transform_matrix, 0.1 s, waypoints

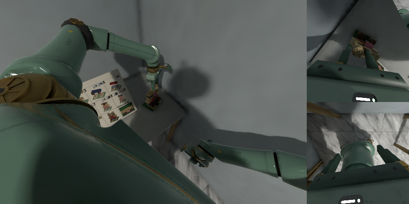R 321 -69 708, 0 0 -100, 0 -100 0, 110. L 480 340 913, 3 -9 -100, -95 -32 0, 43. Base. Head 40 54. Camera 113 47 1390, 44 37 -81, 64 -77 0
right matrix: 1.000 0.000 -0.003 0.321 0.000 -1.000 0.001 -0.069 -0.003 -0.001 -1.000 0.708; gripper: 0.110
left matrix: 0.320 -0.947 0.033 0.480 -0.942 -0.322 -0.091 0.340 0.097 -0.002 -0.995 0.913; gripper: 0.043
base: 0.000 0.000 0.000
head: 0.699 0.951

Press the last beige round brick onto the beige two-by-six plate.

right matrix: 1.000 0.000 -0.001 0.321 0.000 -1.000 0.002 -0.070 -0.001 -0.002 -1.000 0.709
left matrix: 0.312 -0.950 0.030 0.480 -0.945 -0.313 -0.093 0.340 0.097 0.000 -0.995 0.948
base: 0.000 0.000 0.001
head: 0.685 0.954
